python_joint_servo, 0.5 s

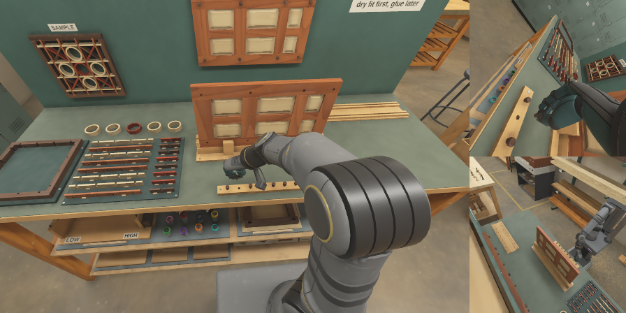R joints -37 6 -32 126 57 33 -113, 438 111 931, 22 -14 -97, 36 93 -5, 5, tips 13 30 104, 20 48 106, 6 48 105. Torso joints 523. Base. Head -5 48. Camera 18 152 1494, 67 -6 -74, -9 -100 0
arm.servo_j([-0.644, 0.104, -0.554, 2.205, 0.991, 0.581, -1.971])
arm.gripper.move(0.005)
arm.move_thumb(0.013, 0.030, 0.104)
arm.move_index(0.020, 0.048, 0.106)
arm.move_middle(0.006, 0.048, 0.105)
torso.move(0.523)
base.move(0.000, 0.000, 0.000)
head.move(-0.086, 0.839)

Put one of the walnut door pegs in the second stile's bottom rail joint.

arm.servo_j([-0.730, -0.084, -0.401, 2.192, 0.412, 0.281, -2.008])
arm.gripper.move(0.000)
arm.move_thumb(0.014, 0.040, 0.100)
arm.move_index(0.019, 0.042, 0.104)
arm.move_middle(0.005, 0.042, 0.102)
head.move(-0.088, 0.839)
